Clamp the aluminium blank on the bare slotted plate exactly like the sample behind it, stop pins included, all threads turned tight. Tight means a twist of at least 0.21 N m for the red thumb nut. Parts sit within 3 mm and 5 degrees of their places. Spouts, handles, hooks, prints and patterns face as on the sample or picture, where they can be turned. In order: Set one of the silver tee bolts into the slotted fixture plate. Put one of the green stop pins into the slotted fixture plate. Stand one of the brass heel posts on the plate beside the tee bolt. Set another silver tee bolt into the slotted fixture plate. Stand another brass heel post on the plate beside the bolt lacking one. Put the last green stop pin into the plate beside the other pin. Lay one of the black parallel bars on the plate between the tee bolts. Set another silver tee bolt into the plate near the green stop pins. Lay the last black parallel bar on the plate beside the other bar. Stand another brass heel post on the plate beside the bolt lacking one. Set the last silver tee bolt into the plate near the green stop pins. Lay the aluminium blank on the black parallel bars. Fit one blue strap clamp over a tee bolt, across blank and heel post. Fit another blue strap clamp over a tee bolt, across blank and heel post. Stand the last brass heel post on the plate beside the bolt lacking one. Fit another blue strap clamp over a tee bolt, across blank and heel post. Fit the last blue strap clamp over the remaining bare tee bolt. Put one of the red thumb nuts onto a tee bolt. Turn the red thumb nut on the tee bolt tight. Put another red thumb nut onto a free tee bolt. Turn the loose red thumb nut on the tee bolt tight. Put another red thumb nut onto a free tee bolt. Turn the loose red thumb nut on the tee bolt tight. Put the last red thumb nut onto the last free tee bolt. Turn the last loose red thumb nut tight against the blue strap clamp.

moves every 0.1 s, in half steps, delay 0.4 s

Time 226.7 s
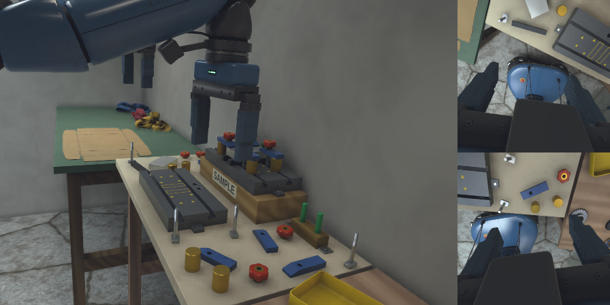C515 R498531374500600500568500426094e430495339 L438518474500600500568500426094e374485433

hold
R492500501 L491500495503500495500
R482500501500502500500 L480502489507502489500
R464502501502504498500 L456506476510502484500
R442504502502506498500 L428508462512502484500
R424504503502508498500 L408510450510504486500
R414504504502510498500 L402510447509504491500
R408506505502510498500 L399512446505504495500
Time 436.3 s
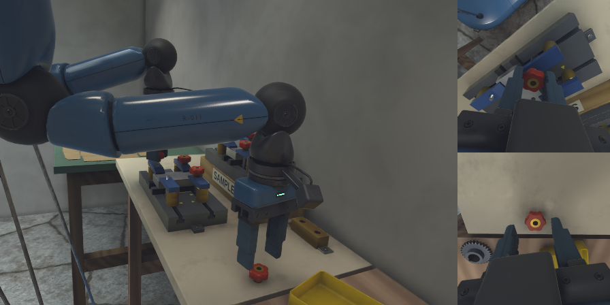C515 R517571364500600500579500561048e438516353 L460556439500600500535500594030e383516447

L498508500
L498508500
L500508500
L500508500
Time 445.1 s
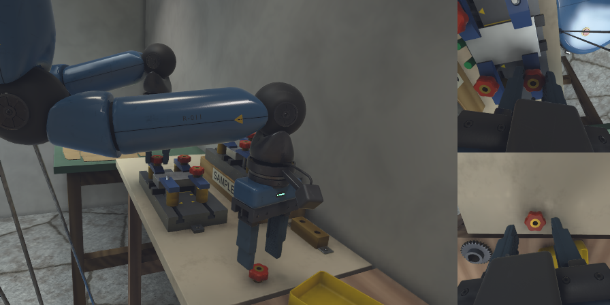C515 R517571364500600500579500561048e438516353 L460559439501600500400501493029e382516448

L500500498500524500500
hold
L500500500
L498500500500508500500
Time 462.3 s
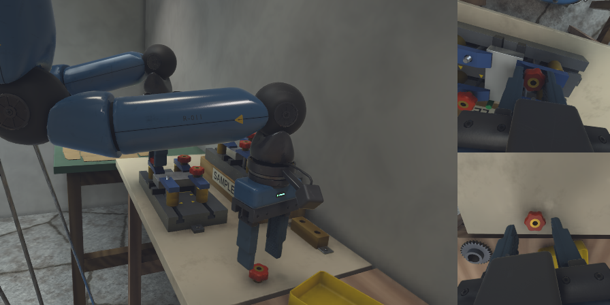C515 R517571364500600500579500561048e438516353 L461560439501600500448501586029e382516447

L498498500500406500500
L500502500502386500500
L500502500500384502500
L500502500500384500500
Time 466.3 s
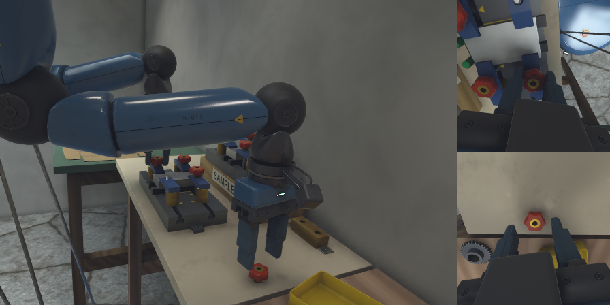C515 R517571364500600500579500561048e438516353 L460560439500600500400500501030e382516448

L500494498498612500500
L500494498500576500500
L500494500500536500500
L500494500500518500500
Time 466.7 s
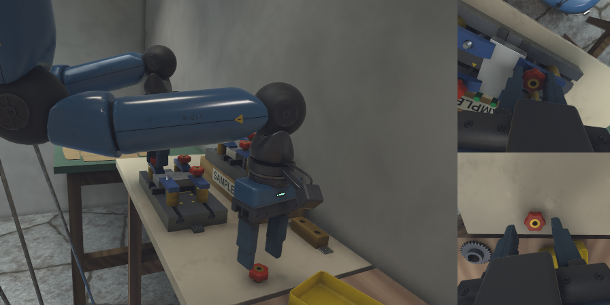C515 R517571364500600500579500561048e438516353 L460560439500600500429500571030e382516447

L500500500500492500500
hold
hold
hold
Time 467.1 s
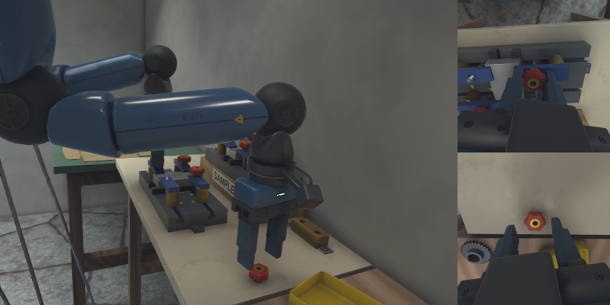C515 R517571364500600500579500561048e438516353 L460560439500600500479500598030e382516447

hold
L500500500500498500510
L500500500500498500509
hold
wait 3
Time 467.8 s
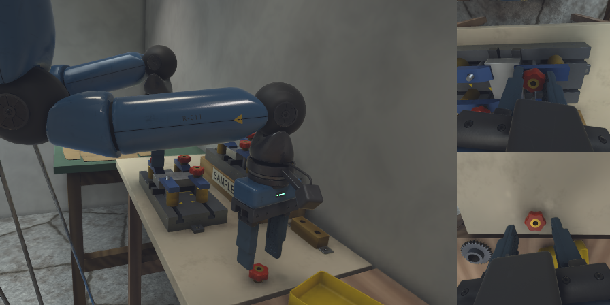C515 R517571364500600500579500561048e438516353 L460560439500600500476500597030e382516447

L498498500500474500500
L498498498500430500500
L498500498500400500500
L500500500500392500500
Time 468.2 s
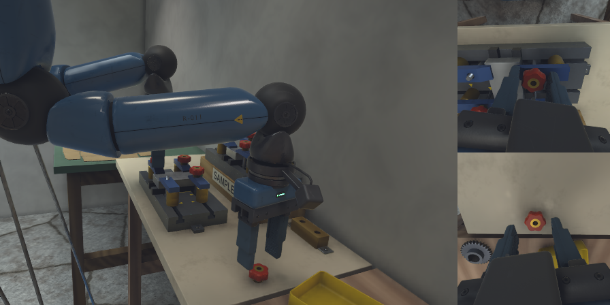C515 R517571364500600500579500561048e438516353 L461560439500600500475500597039e382516447

L500500500500392500500
L500500500500390500500
L500500500500390500500
L500498500500390500500
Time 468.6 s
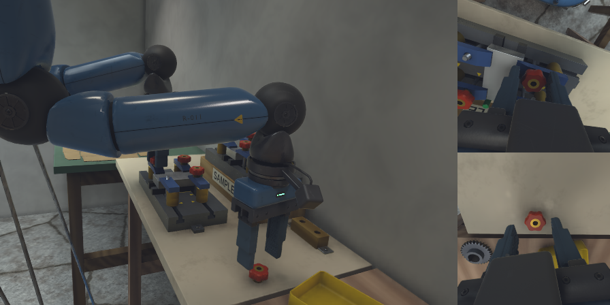C515 R517571364500600500579500561048e438516353 L460560439500600500443500582039e382516447

L500498500500390500500
L500500500500392500500
L500500500500416500461
L500500500500460500500
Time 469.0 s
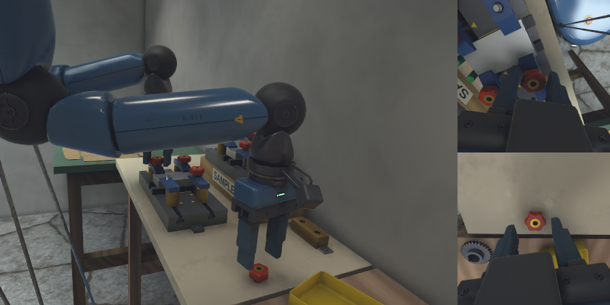C515 R517571364500600500579500561048e438516353 L460560439500600500400500503039e382516447

L500498500500490500500
hold
hold
hold
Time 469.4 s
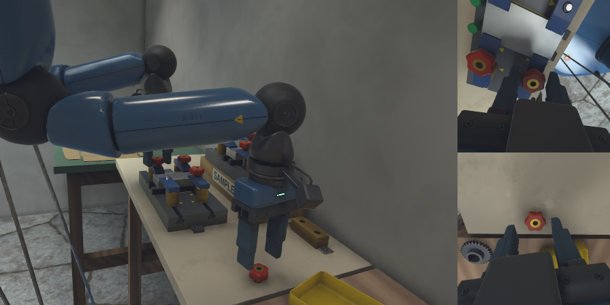C515 R517571364500600500579500561048e438516353 L460560439500600500422500437039e382516447

L498500500500518500500
L498500500500546500500
L500500500500568500500
L500500500500576500500
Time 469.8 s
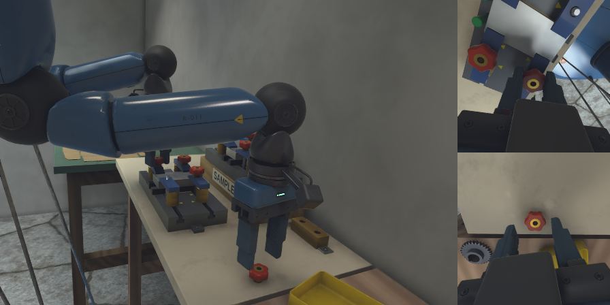C515 R517571364500600500579500561048e438516353 L460560439500600500429500430030e382516447

L500500500500560500500
L500500500500530500500
hold
hold
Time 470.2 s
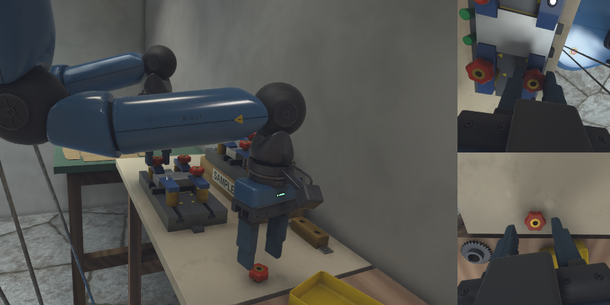C515 R517571364500600500579500561048e438516353 L460560439500600500409500459030e382516447

L500500500500544500500
L500500500500580500500
L500500500500558500500
L500500500500522500500
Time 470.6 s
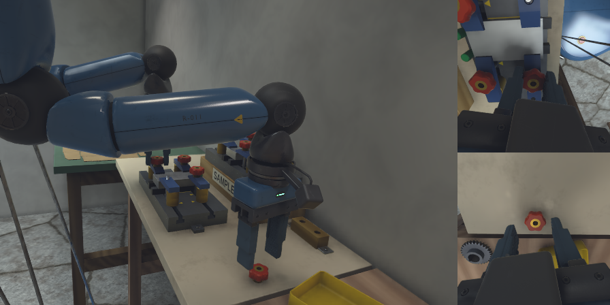C515 R517571364500600500579500561048e438516353 L460560439500600500403500477030e382516447

hold
hold
R500518500500494500500
R502534500500490500500
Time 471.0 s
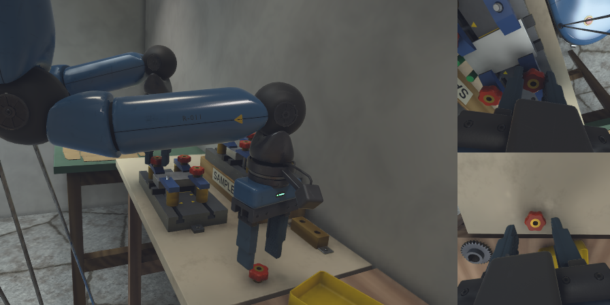C515 R517571364500600500579500561048e438516353 L460560439500600500401500513030e382516447

R500534500500492500500
R500526500500498500460 L500500500500504500511
R500514500500500500460
R500504500500500500460
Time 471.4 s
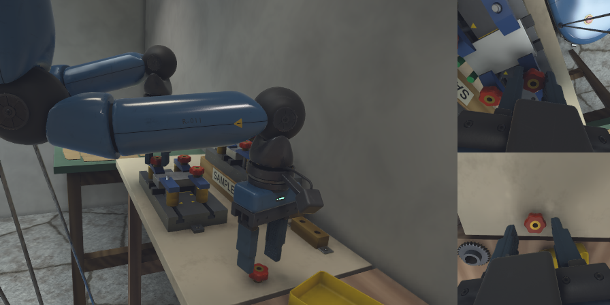C515 R517574364500600500577500564048e438516353 L460560439500600500401500515029e382516447

hold
R500498500500500500462
R500498500
R500496500 L500496500
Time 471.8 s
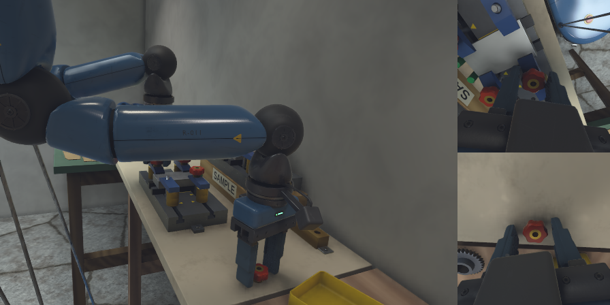C515 R517578364499600500576500565045e438516353 L460560439500600500401500516040e382516447

R500482500 L500482500
R500464500 L497470508
R498440502500498500500 L490466540500498500500
R493420507500494500500 L482470573500496500500
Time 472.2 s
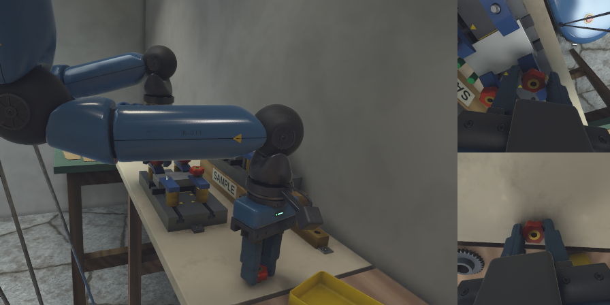C515 R517578364499600500576500565029e438516353 L460560439500600500401500516040e382516447

R478420527500478500500 L477482596500494500500
R459434550500458500500 L475494611502494500500
R439462571500440500500 L474500615502494500500
R429486585500426502500 L472500615500494500500
